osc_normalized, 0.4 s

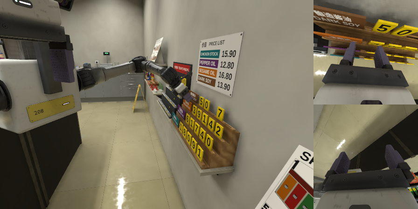R 518 -294 421, 0 0 -100, 0 -100 0, 94. L 611 430 223, 57 36 -74, 53 -85 0, 50. Base. Camera 757 -416 454, -35 88 -31, 93 38 2

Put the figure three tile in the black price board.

[0.000, 0.000, 0.000, 0.000, 0.000, 0.000, -1.00, 0.148, -0.159, -0.150, 0.000, 0.000, 0.000, -0.07, 0.000, 0.000, 0.000]
